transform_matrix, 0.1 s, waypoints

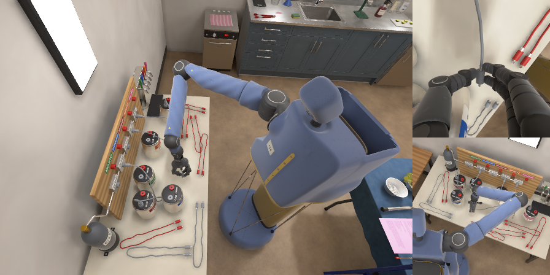R 551 -282 96, -7 11 -99, -100 2 7, 9, tips 0 -19 176, 15 11 177, -15 15 178. Base. Camera 657 349 1460, -21 -53 -82, -95 29 6
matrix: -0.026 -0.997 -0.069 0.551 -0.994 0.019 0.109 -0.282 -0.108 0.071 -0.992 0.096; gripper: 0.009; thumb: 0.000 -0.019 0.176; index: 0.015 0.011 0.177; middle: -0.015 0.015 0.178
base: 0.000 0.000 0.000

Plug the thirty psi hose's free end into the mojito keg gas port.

matrix: -0.510 -0.857 -0.077 0.556 -0.841 0.478 0.252 -0.287 -0.180 0.193 -0.965 0.142; gripper: 0.000; thumb: 0.000 0.005 0.165; index: 0.015 -0.007 0.169; middle: -0.015 -0.004 0.170
